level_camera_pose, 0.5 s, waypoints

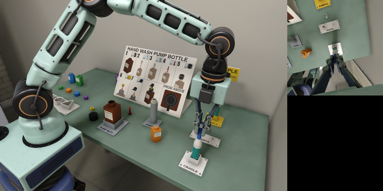R 189 400 459, 0 100 0, 85 0 -52, 9. Base. Camera 563, 0 51 86, 100 0 0
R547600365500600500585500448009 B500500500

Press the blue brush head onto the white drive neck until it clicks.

R547598365499600500585501448000
